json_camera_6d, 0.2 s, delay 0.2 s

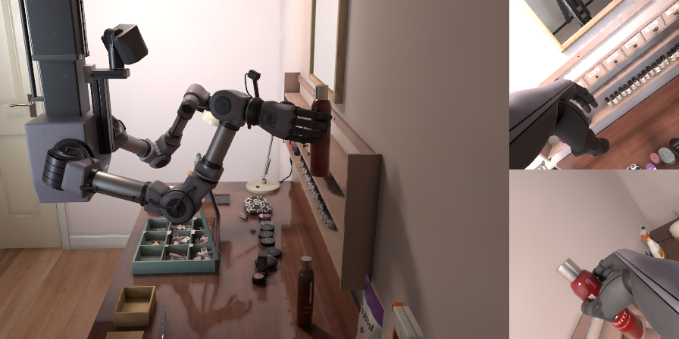R 152 -119 1153, 95 8 30, 26 31 -92, 38, tips 15 20 125, 23 73 125, 5 74 125, -13 74 121, -32 67 110. L -57 -160 1997, 42 86 29, -91 39 15, 60, tips 15 -9 124, 24 -84 125, 5 -84 125, -11 -40 66, -27 -38 59. Base. Camera 882, 0 -95 -32
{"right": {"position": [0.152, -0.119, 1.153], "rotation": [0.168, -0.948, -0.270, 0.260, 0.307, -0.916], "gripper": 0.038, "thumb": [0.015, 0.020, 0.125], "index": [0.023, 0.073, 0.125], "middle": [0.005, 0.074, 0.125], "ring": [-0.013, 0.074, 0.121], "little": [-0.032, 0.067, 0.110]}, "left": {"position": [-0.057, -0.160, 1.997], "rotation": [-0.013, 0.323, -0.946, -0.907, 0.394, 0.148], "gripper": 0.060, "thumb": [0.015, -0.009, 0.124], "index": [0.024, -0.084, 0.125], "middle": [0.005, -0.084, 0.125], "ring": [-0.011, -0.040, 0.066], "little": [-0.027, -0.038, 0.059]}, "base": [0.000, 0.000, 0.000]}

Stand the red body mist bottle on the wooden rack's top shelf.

{"right": {"position": [0.221, -0.118, 1.171], "rotation": [0.166, -0.948, -0.271, 0.259, 0.307, -0.916], "gripper": 0.024, "thumb": [0.019, 0.057, 0.111], "index": [0.022, 0.052, 0.120], "middle": [0.005, 0.062, 0.122], "ring": [-0.013, 0.070, 0.121], "little": [-0.032, 0.067, 0.109]}, "left": {"position": [-0.057, -0.160, 1.997], "rotation": [-0.014, 0.323, -0.946, -0.908, 0.393, 0.148], "gripper": 0.060, "thumb": [0.015, -0.009, 0.124], "index": [0.024, -0.084, 0.125], "middle": [0.005, -0.084, 0.125], "ring": [-0.011, -0.040, 0.066], "little": [-0.027, -0.038, 0.059]}, "base": [0.000, 0.000, 0.000]}
